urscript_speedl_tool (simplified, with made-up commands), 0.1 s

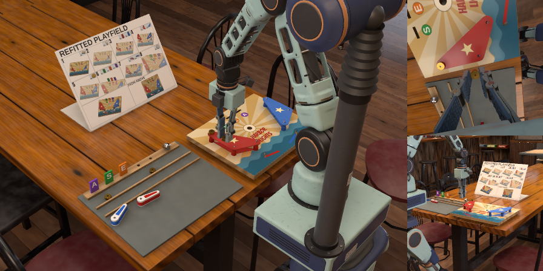R 69 1032 1345, -1 100 0, 74 1 -67, 20. Base. Camera 1154, 0 61 79, 100 0 0

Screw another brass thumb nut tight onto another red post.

speedl(in_tool([0.084, 0.062, 0.002, 0.01, -0.05, -0.58]), a=5)
rq_move(229)
set_base([0.000, 0.000, 0.00])
